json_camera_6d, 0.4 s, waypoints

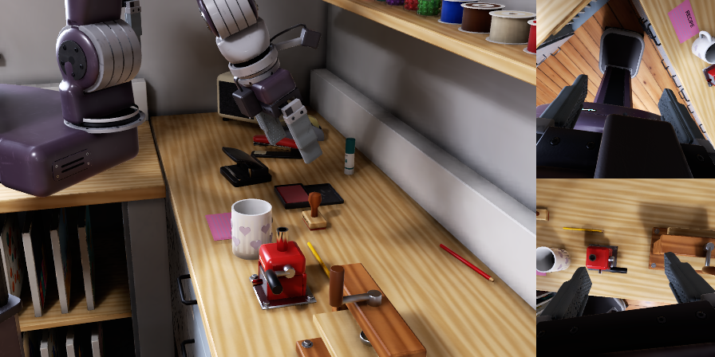R 36 -54 974, 40 77 51, 48 30 -83, 94. L -307 -274 1304, 0 92 38, 86 20 -48, 94. Camera 645, 0 -92 -38
{"right": {"position": [0.036, -0.054, 0.974], "rotation": [0.786, -0.568, 0.245, 0.475, 0.301, -0.827], "gripper": 0.094}, "left": {"position": [-0.307, -0.274, 1.304], "rotation": [0.516, -0.327, 0.792, 0.856, 0.200, -0.476], "gripper": 0.094}}

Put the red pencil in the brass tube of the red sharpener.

{"right": {"position": [0.045, -0.051, 0.982], "rotation": [0.751, -0.591, 0.295, 0.519, 0.252, -0.817], "gripper": 0.094}, "left": {"position": [-0.307, -0.273, 1.305], "rotation": [0.516, -0.327, 0.792, 0.856, 0.200, -0.476], "gripper": 0.094}}
